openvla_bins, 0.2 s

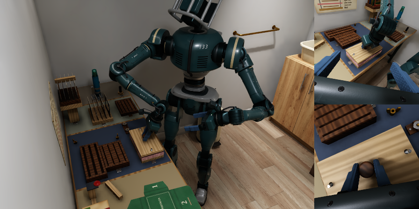R -67 176 1375, -45 78 43, -17 -55 82, 31. L 162 82 1179, -82 15 55, 44 -45 78, 110. Base. Camera 980, -1 -84 -55

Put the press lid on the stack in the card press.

129 131 130 128 128 128 0 128 128 128 128 128 128 255 128 128 128
